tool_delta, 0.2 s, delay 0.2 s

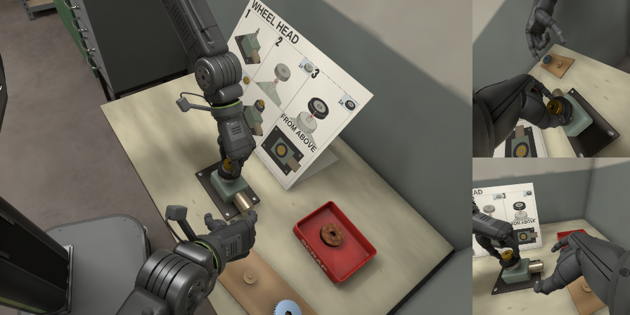R 35 515 224, -9 71 70, 99 0 13, 45, tips 12 -1 105, 13 79 105, 5 36 62, -9 34 55, -18 33 50. L 35 547 357, 0 100 1, -48 -1 88, 21, tips 14 -16 105, 13 -62 105, 5 -37 55, -8 -36 47, -18 -34 43. Base. Camera 1458, 7 82 57, 100 -9 0

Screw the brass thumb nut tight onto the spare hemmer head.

R500500500i500500500m500500500r500500499l500500500 L501501500499501464499t499500500i500500500m500500506r500502507l501502506 B500500500
